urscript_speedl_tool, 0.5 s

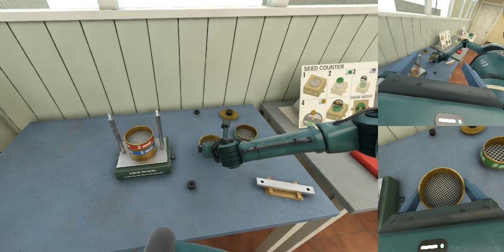R 90 483 454, -11 64 76, 99 1 13, 99. L -297 59 85, 77 16 61, 62 3 -79, 110. Base. Head -8 40. Camera 550, 0 64 77, 100 0 0

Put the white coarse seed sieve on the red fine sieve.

speedl(in_tool([0.050, -0.167, -0.152, 0.00, 0.00, 0.00]), a=5) # right
rq_move(59) # right
speedl(in_tool([0.000, 0.000, 0.000, 0.00, 0.00, 0.00]), a=5) # left
rq_move(0) # left
set_base([0.000, 0.000, 0.000])
set_head([0.00, 0.00])
